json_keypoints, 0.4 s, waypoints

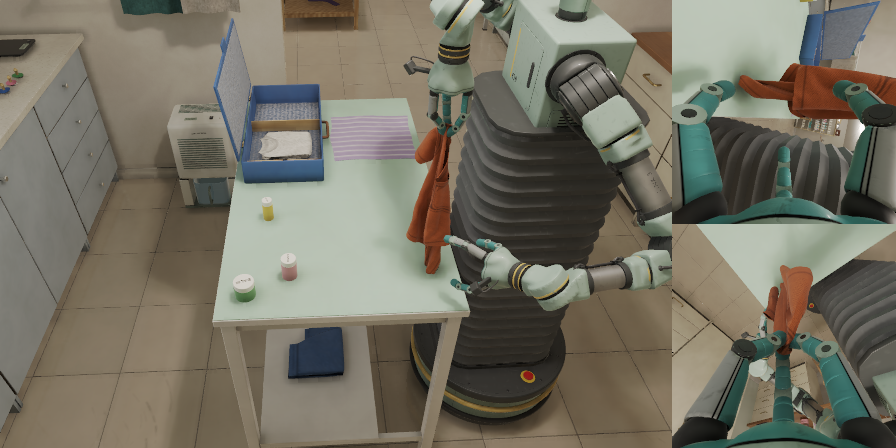R 337 221 1256, -2 4 -100, -91 -42 0, 0, tips 0 -4 147, 3 9 147, -10 4 149. L 275 310 960, 54 -77 -34, 58 5 81, 118, tips 0 67 147, 58 -34 147, -57 -33 147. Base. Camera 616 1196 1855, -4 -75 -66, -100 5 -1
{"right": {"points": [339.1, 215.7, 1375.5, 345.8, 225.0, 1255.6, 327.4, 216.3, 1255.7], "thumb": [0.0, -4.3, 147.1], "index": [3.5, 9.1, 146.7], "middle": [-9.8, 3.6, 149.0]}, "left": {"points": [210.2, 402.3, 1001.4, 315.3, 313.5, 1016.4, 235.4, 306.9, 904.4], "thumb": [0.0, 67.2, 146.7], "index": [58.1, -33.7, 146.9], "middle": [-57.4, -33.2, 146.8]}, "base": [0.0, 0.0, 0.000]}

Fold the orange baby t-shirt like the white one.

{"right": {"points": [338.7, 215.2, 1378.8, 367.5, 235.0, 1258.9, 304.6, 205.5, 1259.0], "thumb": [0.0, 27.1, 123.2], "index": [-29.5, -16.4, 110.2], "middle": [31.1, -17.8, 108.8]}, "left": {"points": [231.6, 378.8, 977.1, 330.8, 288.8, 984.8, 260.9, 283.6, 887.3], "thumb": [0.0, 60.9, 147.2], "index": [48.4, -27.9, 146.9], "middle": [-47.9, -27.6, 146.8]}, "base": [0.1, 0.2, 0.000]}
